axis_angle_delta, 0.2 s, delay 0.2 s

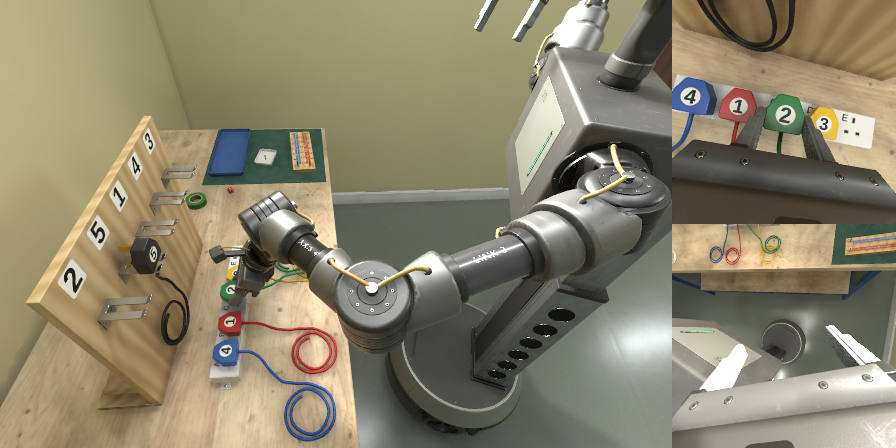R 254 -184 516, 26 35 -90, 63 -77 -12, 110. L 685 384 80, 46 19 -87, 37 -93 0, 49. Camera 365 715 739, 18 -66 -72, -95 -30 3

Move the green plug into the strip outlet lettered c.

right position: -0.1 0.0 0.0
left position: 0.0 0.0 -0.7; rotation: 0.18 -0.98 0.01 0.5; gripper: 3.5
